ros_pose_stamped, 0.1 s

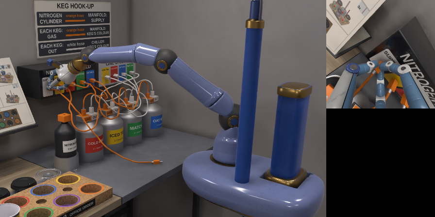R 805 263 342, 80 16 -58, 34 -91 22, 7, tips 0 -14 146, 4 2 141, -13 7 145. Base. Camera -568 1346 702, 56 -79 -26, -81 -58 2
pose: {position: {x: 0.8049, y: 0.2625, z: 0.3419}, orientation: {x: 0.865, y: 0.206, z: 0.457, w: 0.018}}
gripper: {position: 0.0067}
thumb: {thumb_x: 0.0000, thumb_y: -0.0142, thumb_z: 0.1457}
index: {index_x: 0.0042, index_y: 0.0021, index_z: 0.1411}
middle: {middle_x: -0.0134, middle_y: 0.0074, middle_z: 0.1453}
base: {forward: 0.0000, left: 0.0000, turn_left: 0.000}

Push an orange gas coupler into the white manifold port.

pose: {position: {x: 0.8077, y: 0.2627, z: 0.3388}, orientation: {x: 0.864, y: 0.206, z: 0.458, w: 0.019}}
gripper: {position: 0.0000}
thumb: {thumb_x: 0.0000, thumb_y: -0.0032, thumb_z: 0.1397}
index: {index_x: -0.0048, index_y: -0.0029, index_z: 0.1352}
middle: {middle_x: 0.0006, middle_y: -0.0006, middle_z: 0.1373}
base: {forward: -0.0001, left: 0.0000, turn_left: 0.000}
